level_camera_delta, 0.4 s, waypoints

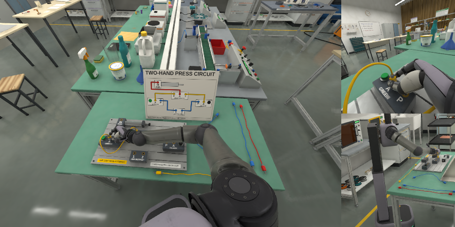R -319 608 322, -81 55 -22, -32 -9 94, 5, tips 17 25 104, 14 49 106, 6 38 53, -9 36 47. Base. Camera 670, 0 79 62, 100 0 0

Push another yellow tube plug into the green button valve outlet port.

R510493504500500500520t497483500i499518499m500499503r500498505 B500500500
